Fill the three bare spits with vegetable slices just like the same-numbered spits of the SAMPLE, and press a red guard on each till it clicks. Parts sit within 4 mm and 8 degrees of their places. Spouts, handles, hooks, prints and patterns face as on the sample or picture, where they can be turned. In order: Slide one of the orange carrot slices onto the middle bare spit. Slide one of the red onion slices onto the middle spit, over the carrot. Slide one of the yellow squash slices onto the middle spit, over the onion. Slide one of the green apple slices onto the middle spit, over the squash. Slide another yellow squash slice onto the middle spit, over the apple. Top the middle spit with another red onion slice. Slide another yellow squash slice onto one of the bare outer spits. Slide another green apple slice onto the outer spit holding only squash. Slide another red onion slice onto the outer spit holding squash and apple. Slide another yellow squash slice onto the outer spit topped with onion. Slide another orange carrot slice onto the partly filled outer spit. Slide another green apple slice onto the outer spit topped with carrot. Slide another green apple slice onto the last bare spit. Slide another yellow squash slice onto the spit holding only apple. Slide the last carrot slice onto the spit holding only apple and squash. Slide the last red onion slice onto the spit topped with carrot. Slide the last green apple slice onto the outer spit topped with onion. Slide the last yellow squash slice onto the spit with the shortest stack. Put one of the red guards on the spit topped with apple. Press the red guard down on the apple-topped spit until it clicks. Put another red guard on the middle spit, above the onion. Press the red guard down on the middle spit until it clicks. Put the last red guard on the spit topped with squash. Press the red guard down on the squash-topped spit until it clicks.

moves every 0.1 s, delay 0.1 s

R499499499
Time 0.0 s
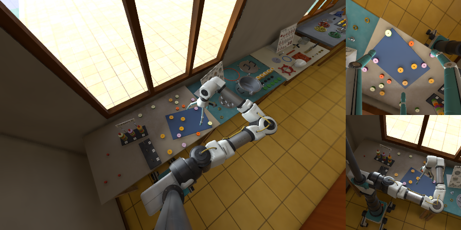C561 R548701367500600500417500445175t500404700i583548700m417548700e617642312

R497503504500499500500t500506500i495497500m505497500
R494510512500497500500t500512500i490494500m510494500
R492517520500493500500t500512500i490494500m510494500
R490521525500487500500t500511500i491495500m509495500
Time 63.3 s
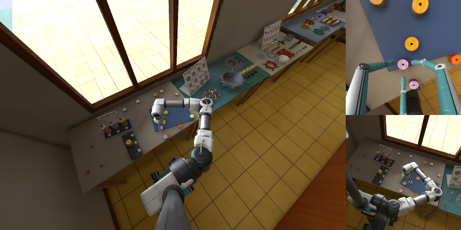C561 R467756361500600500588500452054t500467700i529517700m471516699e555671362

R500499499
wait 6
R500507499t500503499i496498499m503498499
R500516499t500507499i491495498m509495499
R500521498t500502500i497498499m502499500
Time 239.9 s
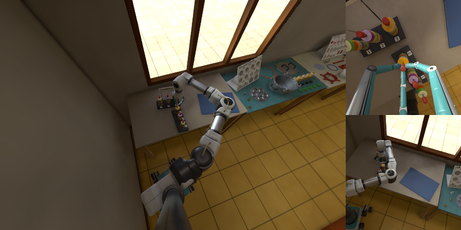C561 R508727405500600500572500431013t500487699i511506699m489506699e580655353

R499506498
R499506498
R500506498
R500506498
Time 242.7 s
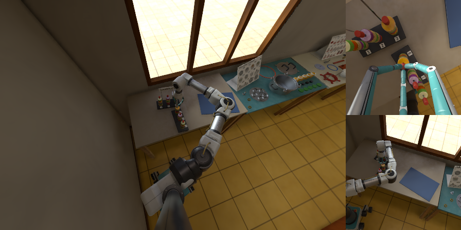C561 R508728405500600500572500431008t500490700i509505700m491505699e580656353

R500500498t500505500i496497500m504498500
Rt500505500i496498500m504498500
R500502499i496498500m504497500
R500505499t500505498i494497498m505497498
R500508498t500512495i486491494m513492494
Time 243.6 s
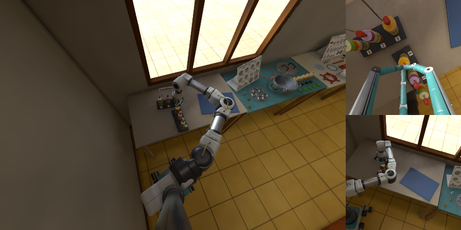C561 R507729406499600501572501431000t500496699i504502699m496503699e580656354

R501518498
hold
hold
R502514498t500517493i480488491m519488491
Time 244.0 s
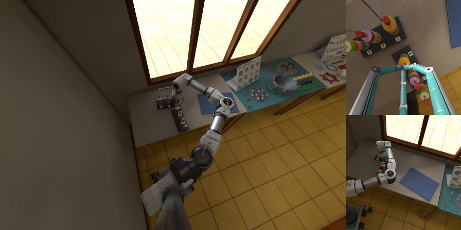C561 R507729407499600501572502431000t500496699i504503699m496503699e580657355

R502511498t500515494i481489492m518489492
R502507498t500508496i488493495m511493495
R502503498t500495499i502501499m498501499
R501501498t500487501i511507501m489506501
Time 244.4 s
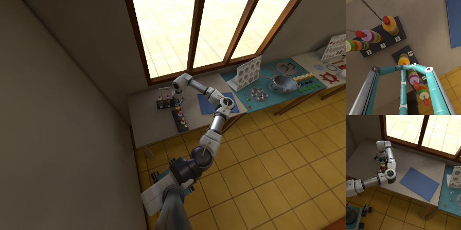C561 R508729407499600501572501431000t500496699i504502699m496503698e580656355

R501499498t500488501i512508502m488507502
Ri512508503m488508503
R500498497t500497500m492505502
R499498497i501500500m498501500
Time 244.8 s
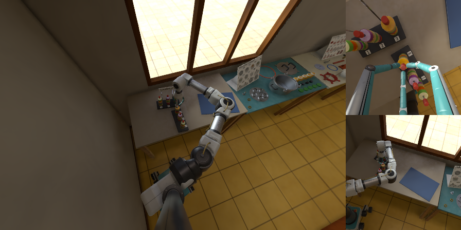C561 R508729405500600500572500431023t500482699i515509700m485509700e580656353

R499500498m501500500
R499503498
R499506498t500503500i497498500m503498500
R500507498t500505500i495497500m505497500
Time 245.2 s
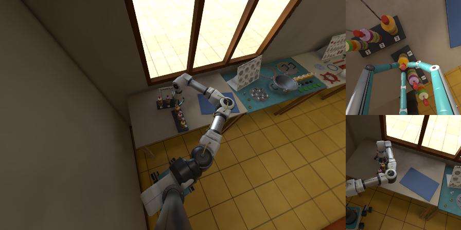C561 R508730405500600500572500431026t500481699i517510700m483510700e580656353

R500506498t500501500i498499499m502499499
Rt500505499i493496498m507496498
Rt500501500i499500500m501499500
Rt500504499i495497499m505497499
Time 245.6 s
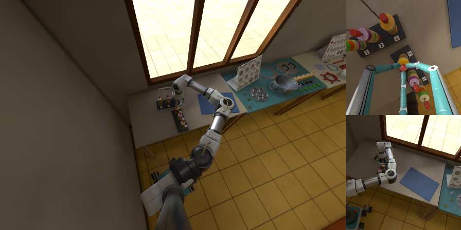C561 R508732405500600500572500431018t500484699i513507699m487508699e580657353

Rt500507497i490495496m510494496
Rt500510496i486492494m514492494
R499498499
R499496499i487493495
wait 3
R500498498t500504499i494496498m506496498
R500499498t500499500i500499500m500499500
Ri501500500m499500500
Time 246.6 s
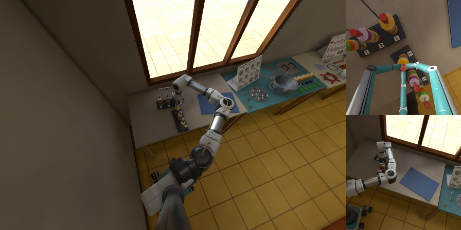C561 R508732405500600500572500431013t500487698i511506699m489507699e580657353

Rt500499500i501501500m499501500
Rt500498500i501501500m499501500
Ri501501500m499501500
Rt500499500
R499497498t500498500i503502500m497502500
R499487499t500492500i508505500m492504500
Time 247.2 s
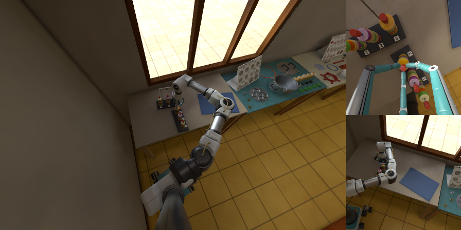C561 R508732405500600500572500431019t500484699i514508699m486508699e580657353

R501473499t500486501i512507500m488507500
R506459503t500483501i515508500m485508500
R513451507t500484500i515508500m485508500
R519454512t500490500e506484497
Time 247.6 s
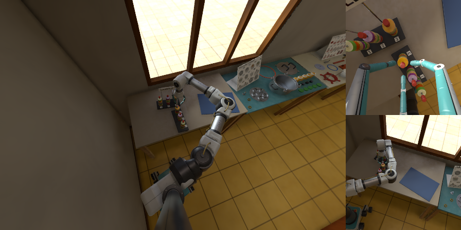C561 R509723406500600500572500431054t500466700i529516699m471516699e581655353

R522463513t500495500e506488496
R519475511m499501500
R513484507
R507492503
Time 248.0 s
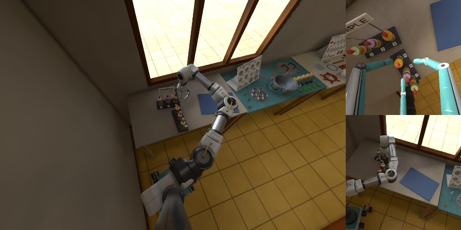C561 R515712410500600500572500431069t500459699i536520699m464520699e582651352

hold
hold
hold
hold
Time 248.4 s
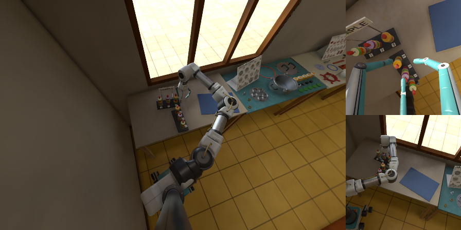C561 R517710411500600500572500431070t500459699i536520699m464520699e582651352

hold
hold
hold
hold
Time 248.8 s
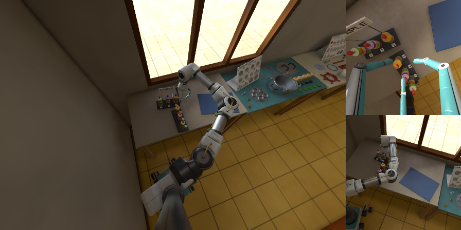C561 R517710411500600500572500431070t500459699i536520699m464520699e582651352

hold
hold
hold
hold
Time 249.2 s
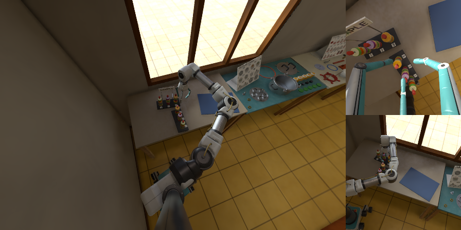C561 R517710411500600500572500431070t500459699i536520699m464520699e582651352

done
